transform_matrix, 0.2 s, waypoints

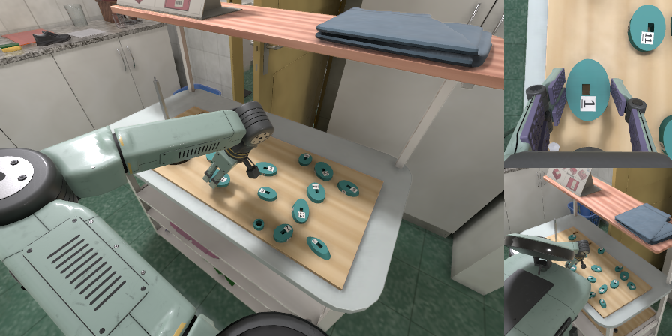R 668 219 70, 18 46 -87, 93 -36 0, 55. Base. Head 13 44. Camera 236 19 538, 70 16 -69, 22 -97 0
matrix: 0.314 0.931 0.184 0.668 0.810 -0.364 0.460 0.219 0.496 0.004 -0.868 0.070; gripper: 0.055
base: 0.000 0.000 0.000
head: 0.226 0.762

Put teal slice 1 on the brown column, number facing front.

matrix: 0.268 0.949 0.165 0.679 0.837 -0.314 0.447 0.238 0.476 0.018 -0.879 0.116; gripper: 0.049
